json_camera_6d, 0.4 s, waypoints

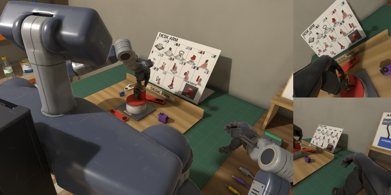R 263 139 730, -38 39 84, 45 -72 53, 68, tips 15 5 124, 24 89 125, 6 88 125, -10 40 66, -22 39 59. L -18 -53 1022, -3 84 54, -56 43 -70, 8, tips 16 -32 124, 15 -66 125, 6 -43 69, -10 -40 61, -22 -40 55. Base. Camera 657, 3 -84 -55
{"right": {"position": [0.263, 0.139, 0.730], "rotation": [-0.813, -0.575, -0.097, 0.446, -0.720, 0.532], "gripper": 0.068, "thumb": [0.015, 0.005, 0.124], "index": [0.024, 0.089, 0.125], "middle": [0.006, 0.088, 0.125], "ring": [-0.010, 0.040, 0.066], "little": [-0.022, 0.039, 0.059]}, "left": {"position": [-0.018, -0.053, 1.022], "rotation": [0.824, 0.332, -0.459, -0.565, 0.433, -0.703], "gripper": 0.008, "thumb": [0.016, -0.032, 0.124], "index": [0.015, -0.066, 0.125], "middle": [0.006, -0.043, 0.069], "ring": [-0.010, -0.040, 0.061], "little": [-0.022, -0.040, 0.055]}, "base": [0.000, 0.000, 0.000]}

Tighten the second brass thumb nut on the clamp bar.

{"right": {"position": [0.265, 0.140, 0.730], "rotation": [-0.812, -0.576, -0.098, 0.446, -0.720, 0.532], "gripper": 0.068, "thumb": [0.015, 0.006, 0.124], "index": [0.024, 0.089, 0.125], "middle": [0.006, 0.088, 0.125], "ring": [-0.010, 0.040, 0.066], "little": [-0.021, 0.039, 0.059]}, "left": {"position": [-0.017, -0.053, 1.021], "rotation": [0.868, 0.303, -0.394, -0.495, 0.464, -0.734], "gripper": 0.000, "thumb": [0.017, -0.049, 0.119], "index": [0.018, -0.050, 0.121], "middle": [0.006, -0.043, 0.069], "ring": [-0.010, -0.040, 0.061], "little": [-0.021, -0.040, 0.055]}, "base": [0.000, 0.000, 0.000]}
